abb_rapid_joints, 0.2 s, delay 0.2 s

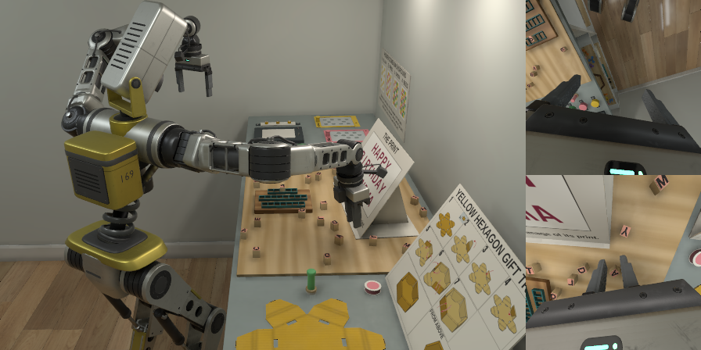R joints 56 114 -69 105 -84 69 30, 268 -576 80, 11 -8 -99, -60 -80 -1, 24. L joints 133 22 -101 87 -51 98 -116, 398 67 325, 0 0 -100, 0 100 0, 110. Torso joints 356. Base. Camera -860 -1037 790, 75 50 -43, 54 -84 -3
T_ROB_R: MoveAbsJ [55.6,113.6,-69.3,104.6,-83.7,68.9,30.3], vmax, fine, tool0;
T_ROB_R: g_MoveTo 24.3;
T_ROB_L: MoveAbsJ [132.8,22.0,-100.9,87.0,-50.9,98.2,-115.9], vmax, fine, tool0;
T_ROB_L: g_MoveTo 110.0;
Set_torso [356.2];
Set_base [0.0,0.0,0.0];

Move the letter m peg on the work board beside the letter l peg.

T_ROB_R: MoveAbsJ [56.9,107.9,-71.5,81.6,-78.2,72.2,-0.3], vmax, fine, tool0;
T_ROB_L: MoveAbsJ [132.8,21.9,-100.9,86.9,-50.9,98.3,-115.9], vmax, fine, tool0;
